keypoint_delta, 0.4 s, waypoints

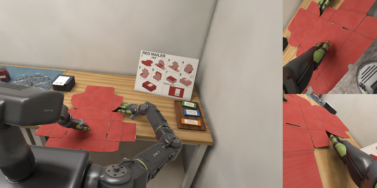R -28 798 865, -16 97 17, -69 -24 69, 30, tips 56 104 74, 27 144 97, 4 153 102, -17 145 97, -39 120 89. L -289 753 634, -10 96 -25, -31 -27 -91, 32, tips 56 -104 74, 27 -144 97, 2 -158 95, -17 -145 97, -39 -121 88. Base. Camera 1587, 4 57 82, 100 -7 0

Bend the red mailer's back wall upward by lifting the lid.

R492498507504500494490499492t500500500i502502498m500499500r500500500l499503496 L500512504500496499490494470t500500500i500501500m506514515r499500500l499498497 B500500500
